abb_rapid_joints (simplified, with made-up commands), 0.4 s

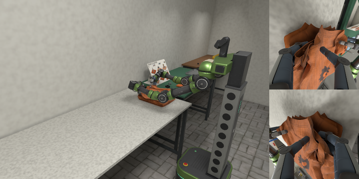R joints 4 55 43 80 -96 97, 754 -74 884, -1 63 -78, 1 -78 -63, 23, tips 0 -21 146, 12 19 147, -12 19 147. L joints 7 51 51 81 -96 101, 750 107 886, 4 -63 -77, 4 -77 64, 29, tips 0 24 146, 12 -22 147, -12 -23 147. Torso joints 441. Base. Camera -377 1723 1670, 57 -74 -36, -79 -62 3
T_ROB_R: MoveAbsJ [4.1,55.5,43.2,79.7,-96.3,97.3], v10, fine, tool0;
T_ROB_R: g_MoveTo 23.3;
T_ROB_R: Set_thumb [0.0,-21.0,145.6];
T_ROB_R: Set_index [11.5,19.4,146.8];
T_ROB_R: Set_middle [-11.5,19.4,147.0];
T_ROB_L: MoveAbsJ [7.2,51.3,51.3,80.5,-95.8,101.2], v10, fine, tool0;
T_ROB_L: g_MoveTo 29.4;
T_ROB_L: Set_thumb [0.0,24.3,146.0];
T_ROB_L: Set_index [11.5,-21.6,146.9];
T_ROB_L: Set_middle [-11.5,-22.8,146.6];
Set_torso [441.4];
Set_base [0.0,0.0,0.0];

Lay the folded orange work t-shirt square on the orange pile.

T_ROB_R: MoveAbsJ [4.0,54.2,46.3,78.8,-94.2,99.8], v40, fine, tool0;
T_ROB_R: g_MoveTo 26.6;
T_ROB_R: Set_thumb [0.0,-22.3,145.6];
T_ROB_R: Set_index [11.5,22.1,146.6];
T_ROB_R: Set_middle [-11.5,20.5,147.3];
T_ROB_L: MoveAbsJ [7.0,50.4,53.8,79.1,-93.8,103.4], v30, fine, tool0;
T_ROB_L: g_MoveTo 32.4;
T_ROB_L: Set_thumb [0.0,24.3,145.9];
T_ROB_L: Set_index [11.5,-23.5,146.7];
T_ROB_L: Set_middle [-11.5,-25.8,147.3];
Set_base [0.0,0.1,0.0];
